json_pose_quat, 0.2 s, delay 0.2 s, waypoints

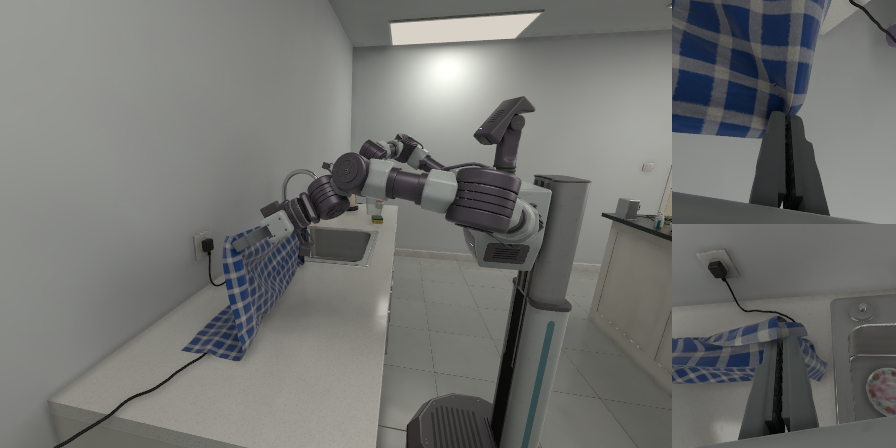R 702 -25 1176, 82 20 -54, 24 -97 -1, 3. L 703 501 1174, 85 24 -47, -23 97 9, 3. Camera 367 1038 1387, 20 -94 -26, -98 -21 1
{"right": {"position": [0.702, -0.025, 1.176], "rotation": [0.061, -0.871, -0.101, -0.478], "gripper": 0.003}, "left": {"position": [0.703, 0.501, 1.174], "rotation": [0.505, -0.076, 0.855, 0.095], "gripper": 0.003}}

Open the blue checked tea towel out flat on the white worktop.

{"right": {"position": [0.658, -0.026, 1.136], "rotation": [0.052, -0.896, -0.086, -0.432], "gripper": 0.004}, "left": {"position": [0.657, 0.501, 1.132], "rotation": [0.447, -0.065, 0.889, 0.082], "gripper": 0.005}}
